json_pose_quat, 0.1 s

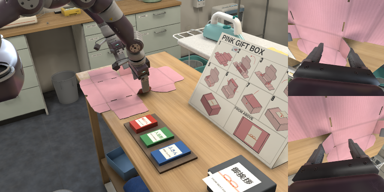R 585 -41 57, 20 29 -94, 2 95 30, 77. L 601 172 57, 16 -31 -94, 14 95 -29, 78. Base. Camera 122 -992 596, 39 78 -50, 87 -48 -7
{"right": {"position": [0.585, -0.041, 0.057], "rotation": [0.099, 0.025, 0.983, 0.151], "gripper": 0.077}, "left": {"position": [0.601, 0.172, 0.057], "rotation": [0.090, 0.055, 0.982, -0.154], "gripper": 0.078}, "base": [0.000, 0.000, 0.000]}

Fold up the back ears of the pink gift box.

{"right": {"position": [0.587, -0.015, 0.067], "rotation": [0.097, 0.024, 0.983, 0.156]}, "left": {"position": [0.600, 0.146, 0.068], "rotation": [0.088, 0.057, 0.981, -0.161]}}
